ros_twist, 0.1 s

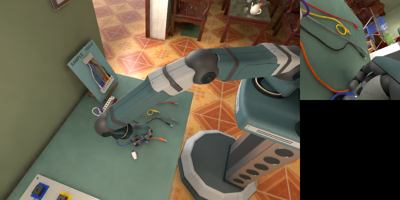R 450 329 -2, -26 11 -96, -50 -86 3, 5, tips 17 33 106, 18 62 107, 6 44 74. Base. Camera 291 617 704, 26 -57 -78, -91 -42 1

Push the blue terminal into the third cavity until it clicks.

twist: {linear: {x: 0.000, y: 0.000, z: 0.000}, angular: {x: 0.00, y: 0.00, z: 0.00}}
gripper: {position: 0.001}
thumb: {thumb_x: 0.000, thumb_y: 0.000, thumb_z: 0.000}
index: {index_x: 0.004, index_y: -0.021, index_z: 0.008}
middle: {middle_x: 0.000, middle_y: 0.000, middle_z: 0.000}
cmd_vel: {linear: {x: 0.000, y: 0.000}, angular: {z: 0.00}}
